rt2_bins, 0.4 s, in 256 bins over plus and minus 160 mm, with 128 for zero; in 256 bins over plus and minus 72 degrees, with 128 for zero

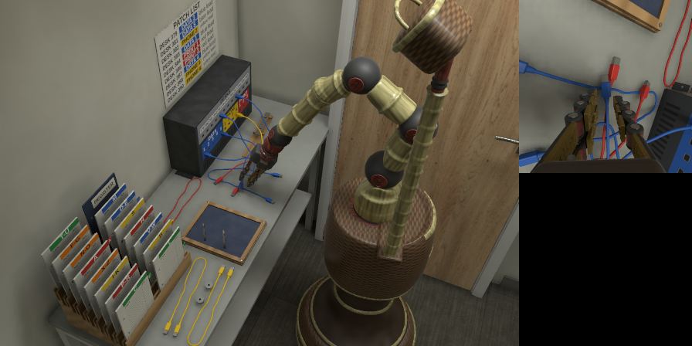R 528 -93 854, 47 -1 -89, 88 9 46, 24. Camera 165 1292 2308, 16 -69 -71, -98 -22 0

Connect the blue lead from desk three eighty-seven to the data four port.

0 131 128 123 128 128 128 209
